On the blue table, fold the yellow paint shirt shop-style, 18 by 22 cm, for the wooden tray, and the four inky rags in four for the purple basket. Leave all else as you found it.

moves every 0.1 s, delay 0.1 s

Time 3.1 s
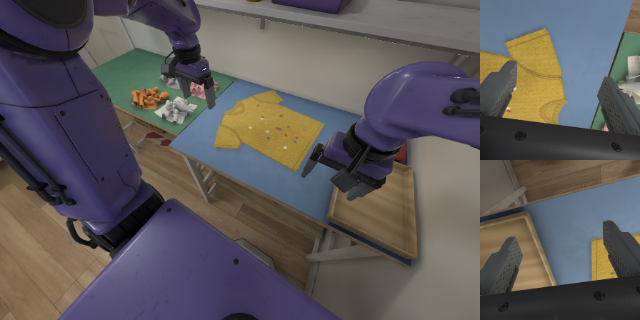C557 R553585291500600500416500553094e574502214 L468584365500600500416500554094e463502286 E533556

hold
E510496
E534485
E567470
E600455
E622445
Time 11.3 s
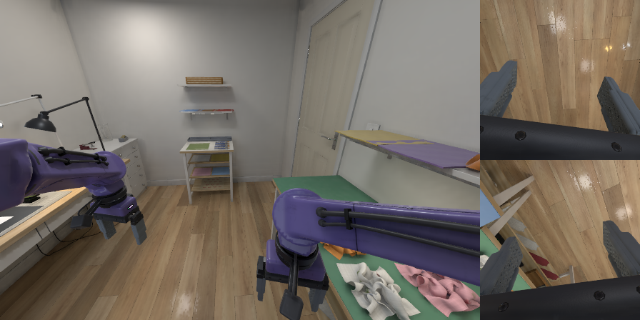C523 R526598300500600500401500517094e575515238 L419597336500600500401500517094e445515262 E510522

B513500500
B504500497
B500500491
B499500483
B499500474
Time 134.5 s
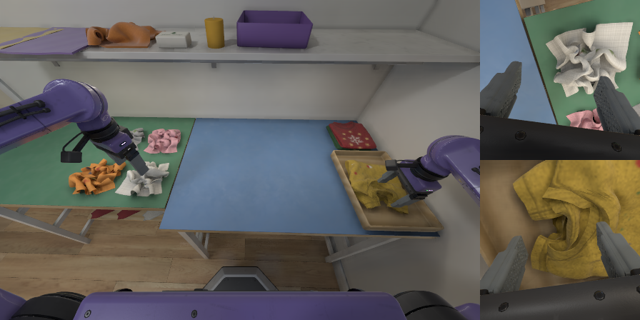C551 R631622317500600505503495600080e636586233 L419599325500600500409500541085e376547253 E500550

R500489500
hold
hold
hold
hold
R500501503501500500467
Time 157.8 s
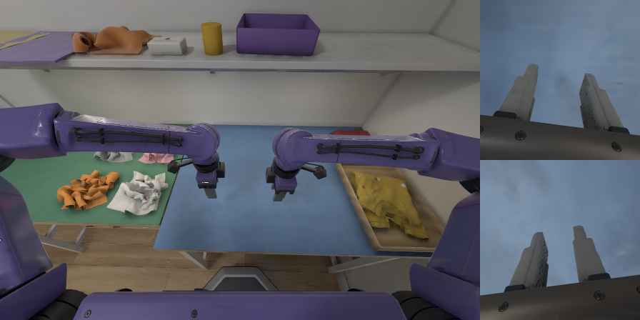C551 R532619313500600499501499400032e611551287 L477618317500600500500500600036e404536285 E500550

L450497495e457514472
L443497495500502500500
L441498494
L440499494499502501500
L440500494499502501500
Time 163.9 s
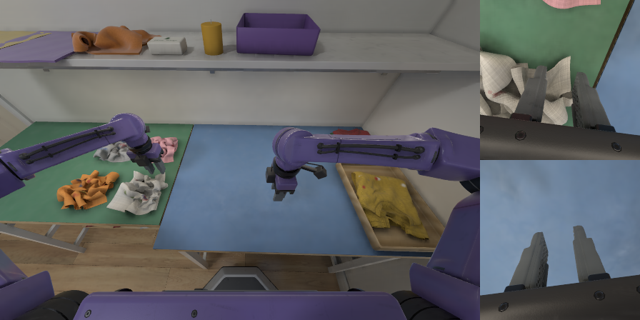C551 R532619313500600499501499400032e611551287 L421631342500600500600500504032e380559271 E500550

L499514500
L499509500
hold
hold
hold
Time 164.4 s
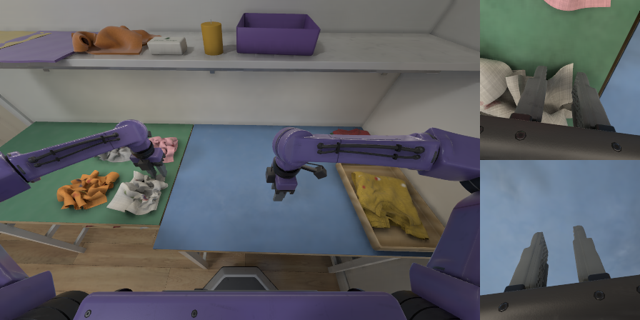C551 R532619313500600499501499400032e611551287 L421635343500600500600500505032e380560272 E500550

hold
L501501500
L501503500
L501505500
L500507500
L500508501
L500508500
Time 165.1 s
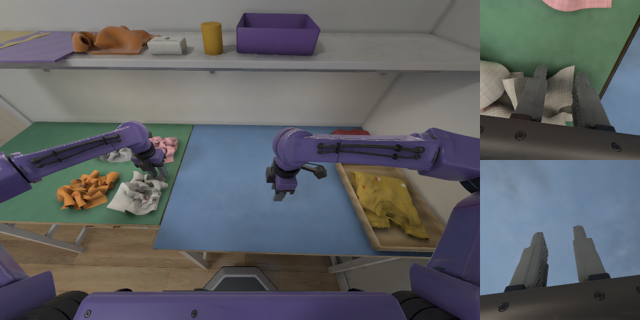C551 R532619313500600499501499400032e611551287 L421636343500600500600500505032e380560272 E500550

L500509500
L500500500500500500500
hold
L500495500
hold
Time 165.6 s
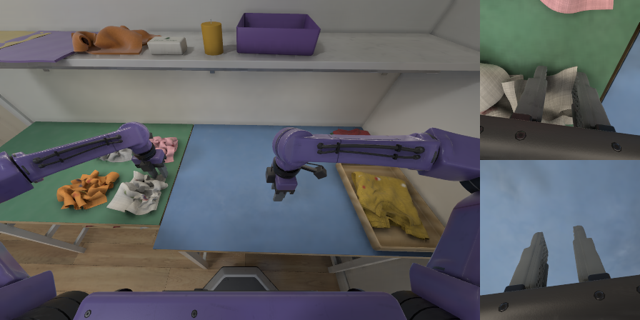C551 R532619313500600499501499400032e611551287 L421637343500600500600500505032e380560272 E500550

hold
hold
L500500500500500500468
hold
L500500500500500499500
hold
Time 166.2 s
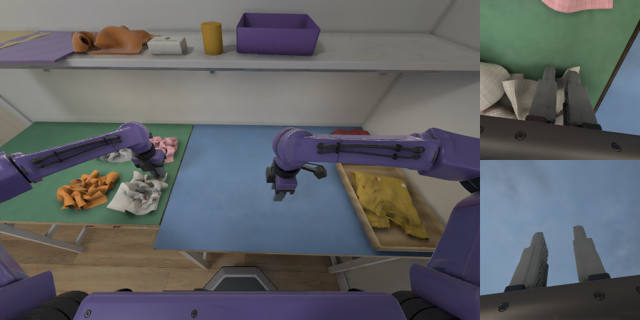C551 R532619313500600499501499400032e611551287 L421637343500600500600500505002e380560272 E500550

L500501500
L500503500
L500504500
L500505500
hold
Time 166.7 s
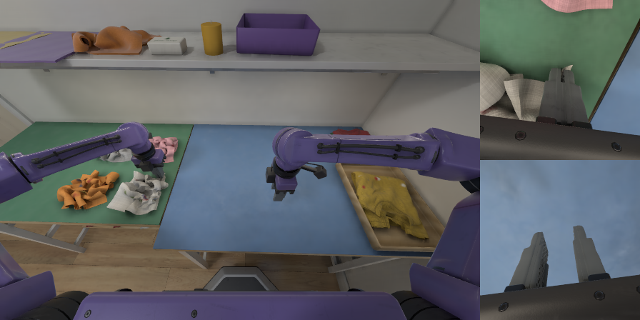C550 R532619313500600499501499400032e611551287 L421637343501600500600499505002e380560272 E500550

L500504500
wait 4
L500503500
hold
hold
R503499499500502500500 L507500501500499500500
R507499497500505500500 L515495503
R513498495500509500500 L526490506500498500500
R518497493500512500500 L534485508500497501500
R520496492501514500500 L539486508500496500500
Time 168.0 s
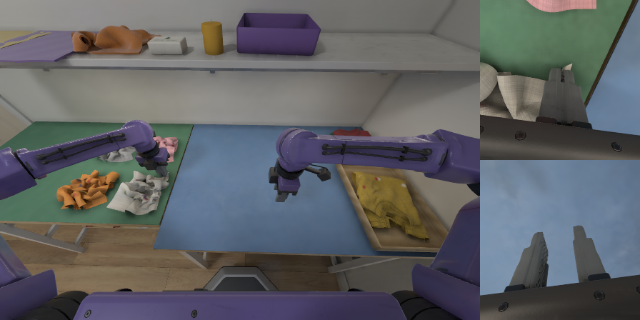C551 R536618311500600499491499400032e614550284 L429634345500600500600500508002e383558276 E500550

R521496491501514500500 L542490509500496500500
R521496492500514500500 L544495509501496498500
R521496492500513500500 L545498510502496498500e522495522
R521495493500512500500 L546499510502495497500e522497521
R520495492500512499500 L546499509503495497500e523499521
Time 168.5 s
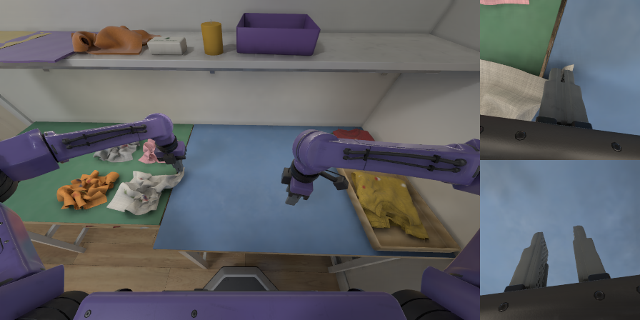C551 R545616308499600500473500404032e621551275 L446632349502600502599498514002e392554285 E500550

R519495493499512499500 L546499509503495496500
R519496493499512499500 L546500509503496496500
R519496493500511500500 L546500509503496496500
R519496493500511500500 L546500508502496497500
R518496494500512500500 L547500507503495497500
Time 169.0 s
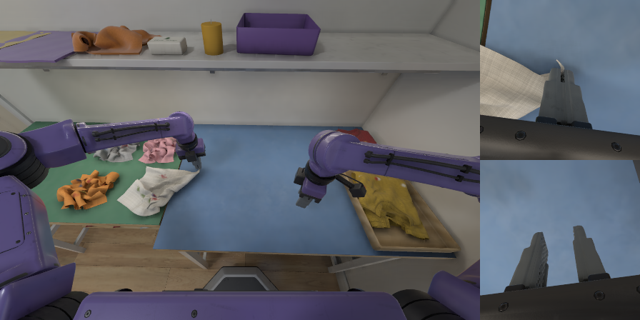C551 R552614305500600500459500409032e626553267 L463632352506600505598493519002e403553293 E500550

R517497494500512500500 L547500506503495497500
R516498495500512500500 L546500506503495497500e528500515
R516499495500511500500 L546500504503495497500
R515499495499510500500 L547499503503495496500
R514499495499508499500 L547500502503496496500
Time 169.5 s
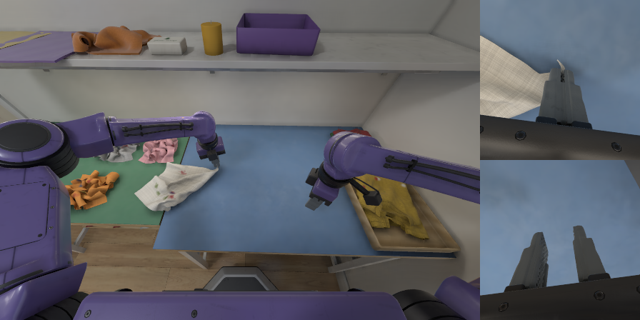C551 R558614303499600500445500417032e631557260 L482632354509599509596489526002e414552299 E500550

R514500496500507499500 L547500501503496495500
R514500496500506499500 L547500501503497495500
R513500496500506500500 L547500501503496495500e528503508
R513500496500506500500 L547500501503496495500e528505508
R512500496500506500500 L547500500504496495500
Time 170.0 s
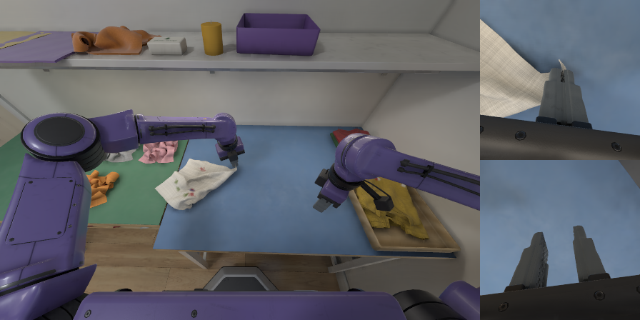C551 R564613302500600500437500422032e633561255 L500632355514598514594482530002e426552303 E500550

R512500497500506500500 L547501500504496495500
R512500497500505500500 L547501500504497495500
R512500497500505500500 L546501500503497495500
R511500497500505500500 L547501499503497495500
R510500497500506500500 L546501499503496495500e533506502
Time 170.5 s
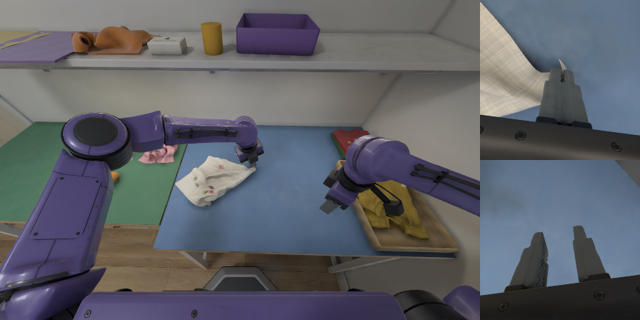C551 R569614301499600500432500427032e635566249 L519632355520596519591475533002e439554305 E500550

R509500497500506499500 L547501498503496495500e533508501
R509500498500506499500 L546501498503496495500e535508500
R509500498500506500500 L547501498504496495500e535508498
R508500499500505500500 L545500498504496496500
R507500499500504500500 L539501498503497496500
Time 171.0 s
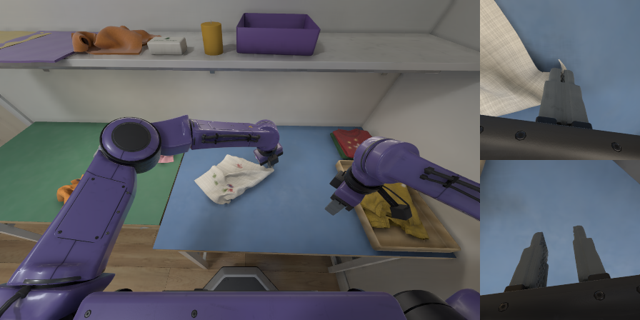C551 R572614300500600500426500433032e636569246 L538633355524594524587468537002e453557305 E500550

R505499499500503500500 L530500498502498497500
L518500499
hold
R500500500
hold
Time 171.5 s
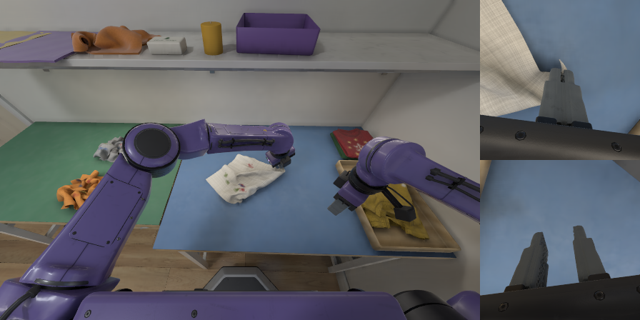C551 R574613300500600500424500435032e636570245 L546633354526593526586465538002e460558304 E500550

hold
L503499503500500500530
L505497505
L506493505
L505490504
L504488502
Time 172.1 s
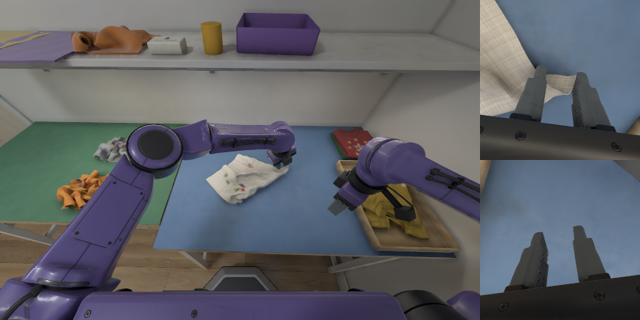C551 R574613300500600500424500435032e636570245 L547632356526593526586465538032e461559303 E500550

L502488501
L501491501
hold
hold
hold
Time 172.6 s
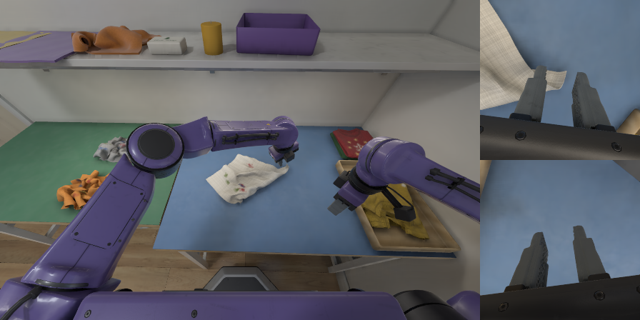C551 R574613300500600500424500435032e636570245 L548628356526593526586465538032e462558303 E500550

hold
L496495500499497500500
R500500500500499500500 L491491501497493500500
R500500502499498499500 L484486502494488501500
R500500504499497499500 L477484503492485502500
R500500507500496499500 L472486505490483502500
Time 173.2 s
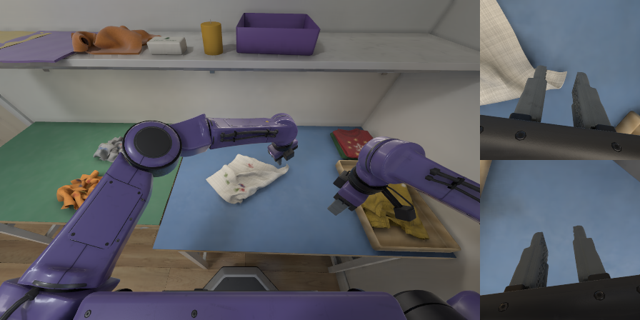C551 R574613300500600500425500434032e636570246 L545625356524594524582467546032e460555303 E500550

R500500510500495500500 L468490506490482502500e487494502
R498501519500492500500 L462494509490481503500e484497503
R495503530500490500500 L457497511491481504500
R491506541500489500500 L453499513492482505500
R488508548500489500500e485476541 L452501514492483505500
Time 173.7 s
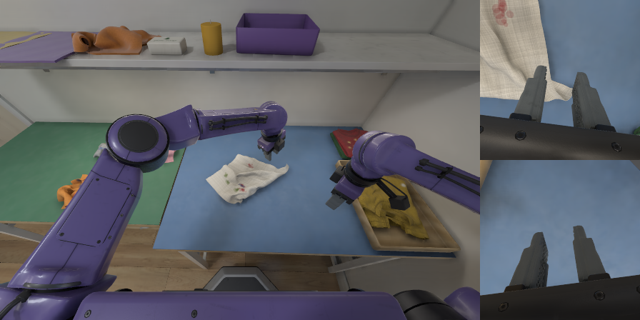C551 R573615309501600499433500426032e634563253 L529622360514598516567479571032e454552303 E500550

R486509552501489500500 L455501514492484504500
R484510554501488501500 L458501513493484504500
R481511553501488501500 L463500512493486504500
R478511552501489501500 L466501511494487504500
R474512549501489500500 L471503511494490504500
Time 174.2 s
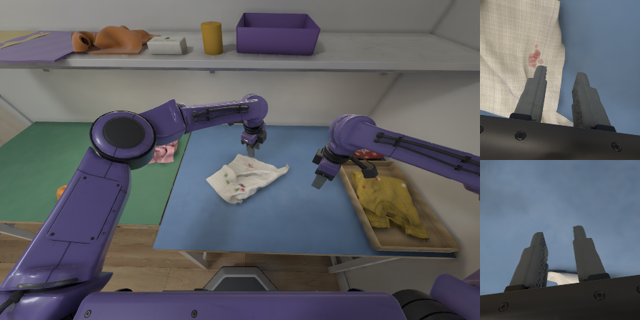C551 R567618327501600499444499417032e625555271 L514622365507599509552489584032e449552304 E500550

R469512547501490500500e467498545 L475505510495491504500
R465513544501490500500e465501543 L479507509495493504500
R463513540501491501500 L483508507496494503500
R467511533502492501500 L488508505496495502500
R474508524 L492506504497496502500
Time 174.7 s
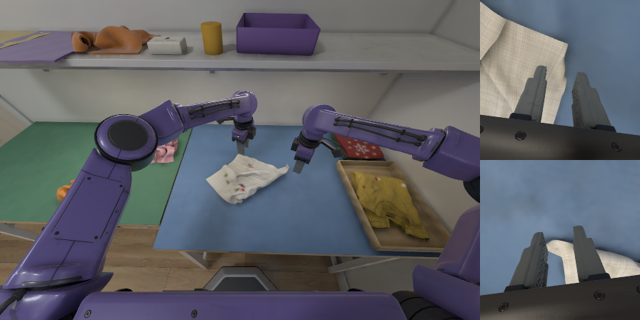C551 R555623345501600499456499410032e611554288 L504624368501600503543497590032e449555305 E500550

R483504515501497501500 L496504502
R492502507
hold
hold
hold
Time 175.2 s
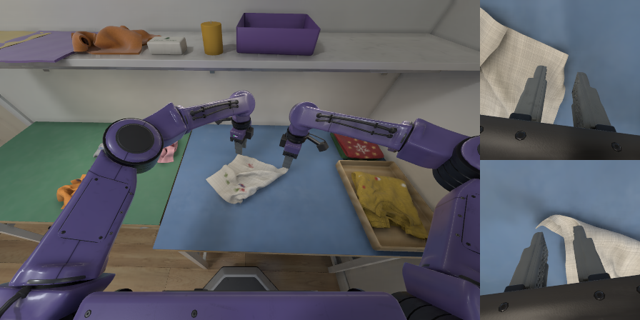C551 R549625350500600499459499409032e607555292 L503626369500600500540500592032e450557305 E500550

R500500500501495500490
R500500500501491500500
R500500500500485500500 L500500500500501500500
R500500501500480500500
R500500501500477500500
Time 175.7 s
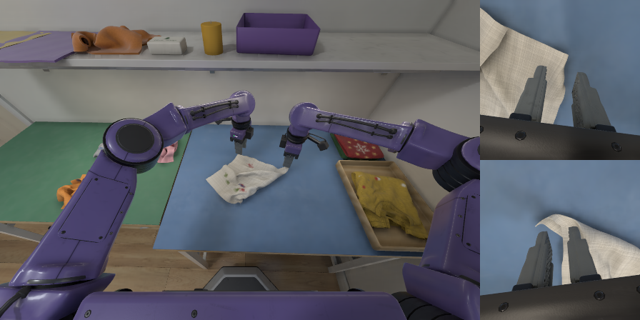C551 R549625350500600500472500404022e607555292 L503626369500600500541500591032e450557305 E500550

R500500501500476500500e502508501 L500500500500501500500
R501500501500476500500 L500501499500502500500
R501500501500476500500
R501501502500475500500
R501501502500475500500 L499501499500501500500
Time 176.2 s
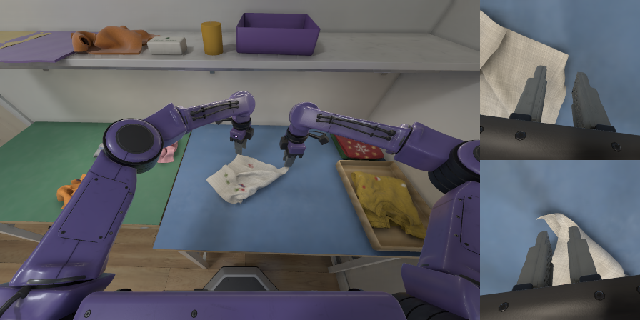C551 R549625351500600500506500400022e608558292 L503626369500600500542500591032e450557305 E500550

R501501502500475500500
R501501502501476500500e503509500 L499501499500502500500
R501500502501476500500 L500501499
R501501502500476500500 L500502499
R502501502500476500500 L500502499500501500500
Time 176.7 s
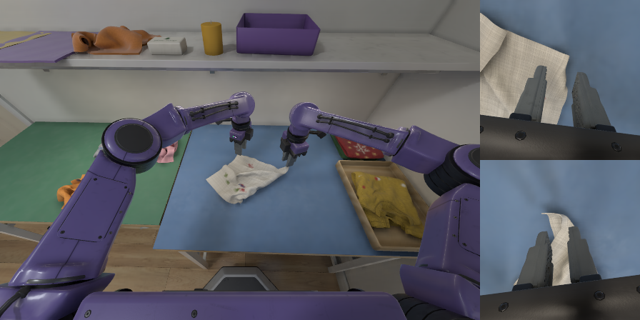C551 R550625352500600500539500408022e608561292 L503627369500600500544500590032e450557305 E500550

R502501503500476500500 L500502499500501500500
R502501503500475500500 L500502499500502500500
R501501503500475500500 L500502498
R501502502500475500500e501510501 L500503498
R501502502500476500500 L499503499500501500500
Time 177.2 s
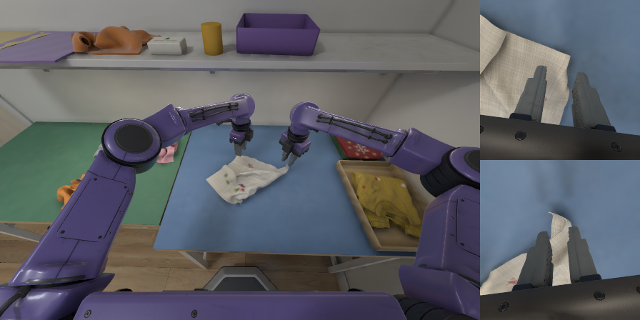C551 R550626353500600500568500427022e608563293 L503628368500600500546500589032e449557305 E500550

R502503502500476501500 L499503499
R502502503500476501500 L500503499500502500500
R502503503500476500500 L500504498
R502503503501476500500 L500504498500502500500
R502505503501475500500 L500506498500502500500
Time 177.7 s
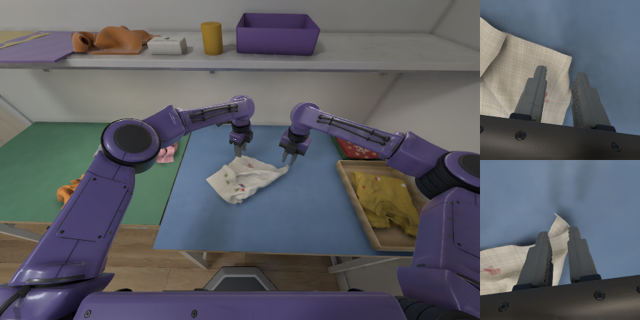C551 R551627354500600500590500457022e609566293 L503629368500600500548500588032e449557305 E500550

R502508503500475500500 L500507498500503500500
R502514503500476500500e500513501 L500511497500504500500
R502521503500478500500e500516501 L500514497500505500500
R502522503500482500500e501516500 L499515497499505500500
R502518502500486500500e500513501 L500512498500504500500
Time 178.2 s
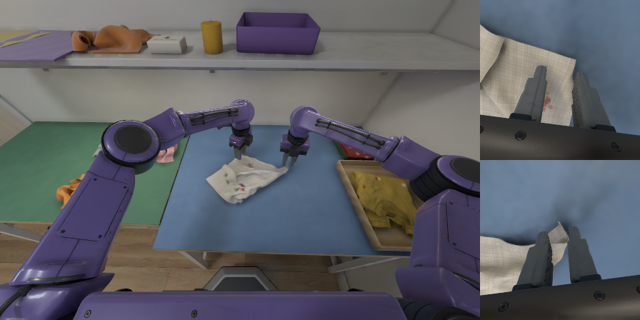C551 R552632355499600500599501484022e609570293 L503633367500600500552500585032e448559306 E500550

R501511501500491500500 L500507499
L500504499
Le497504501
hold
hold
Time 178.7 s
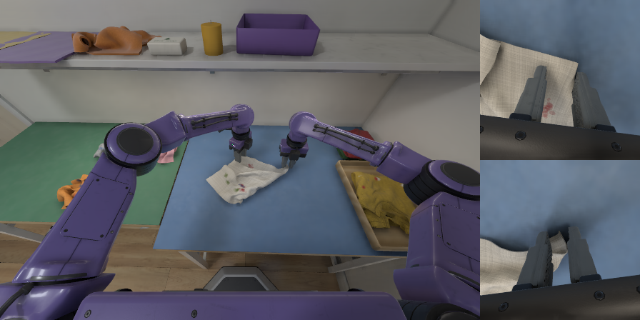C551 R552636356499600500600501492022e608573293 L503636366500600500554500584032e448560306 E500550

hold
hold
R500501500 L500501500
R500503500 L499503500
R500505500 L499506500
R500507500 L500507500
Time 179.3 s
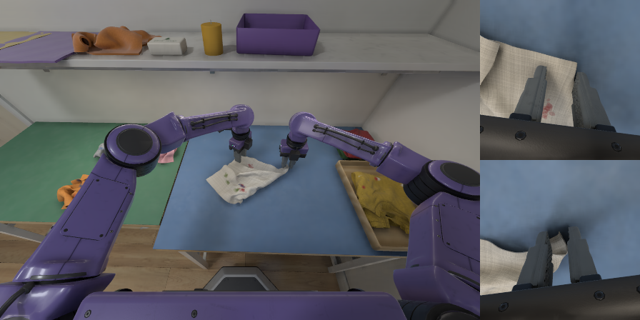C551 R552637356499600500600501492022e608574293 L502637367500600500554500584032e448561306 E500550

R501507500 L500508500
R500506500
hold
hold
R500501500500500500478 L500502500499500500490
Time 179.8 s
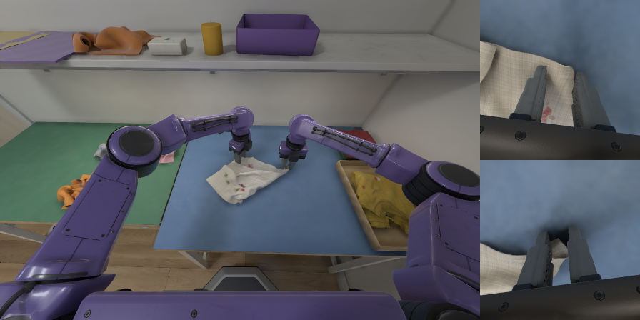C551 R552638356499600500600501492022e608574294 L503638367500600501554500584032e448562307 E500550

L500502500499500500490
L500503500499500500490
R500502500 L500503500500500500490
L500503500500500500491
R500503500 L500503499500500500494
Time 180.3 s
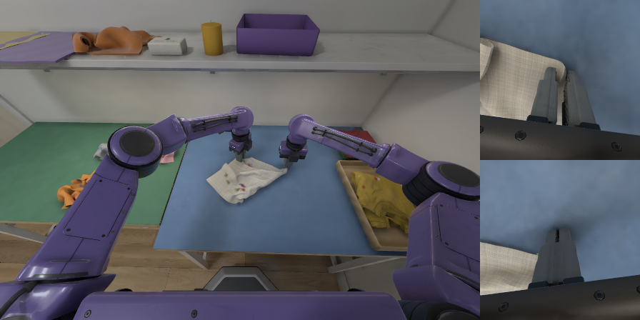C550 R552638356499600500600501492002e608574294 L503638367500600500554500584010e448562307 E500550

L500502499500500500495
L500503500
hold
hold
L500503500500500501490
hold
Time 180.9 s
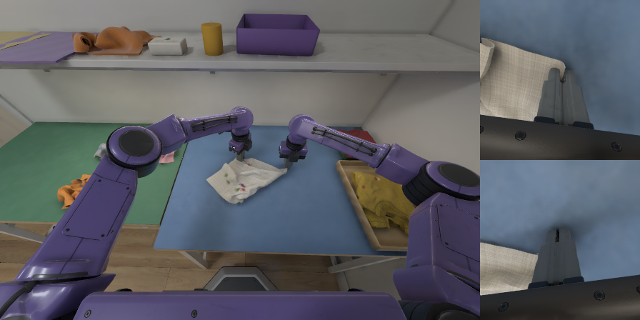C550 R552638356499600500600501492002e609574294 L503638367500600500554499584004e448562307 E500550

hold
L500503500499500500500
hold
hold
hold
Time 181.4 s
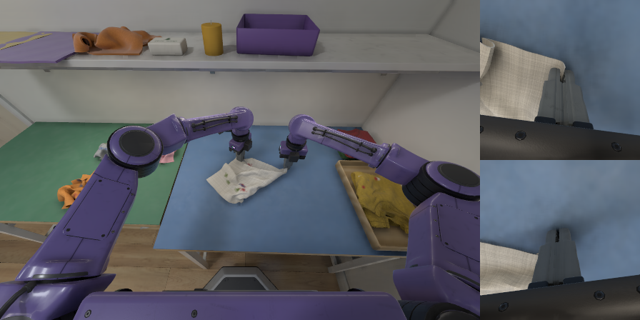C550 R552638356499600500600501492002e609574294 L503638367500600500554500584004e448562307 E500550

hold
R500501499500504500500 L499500499501499500500
R500498499501508500500 L499498497501498500500
R500494497502514500500 L498494495502496500500
R499490496503518499500 L497489493502494500500
R498486494503521499500 L495486492503493500500
